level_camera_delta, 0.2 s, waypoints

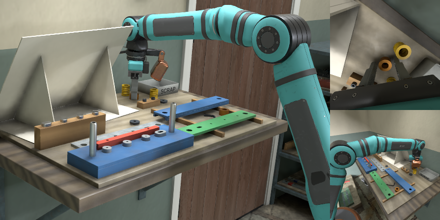R -74 464 1680, 0 100 0, -4 0 100, 46. Base. Camera 493, 2 29 96, 100 -7 0

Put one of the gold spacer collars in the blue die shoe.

R501501500500500500460 B500500500
